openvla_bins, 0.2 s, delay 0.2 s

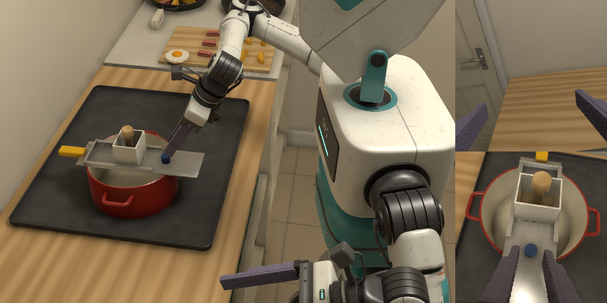R -132 -15 1444, -49 62 61, 18 -61 77, 34. L -5 245 888, -94 20 28, 11 -61 79, 128. Base. Camera 1054, 0 -78 -62

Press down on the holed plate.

137 116 117 128 128 128 68 128 128 128 128 128 128 255 128 128 128
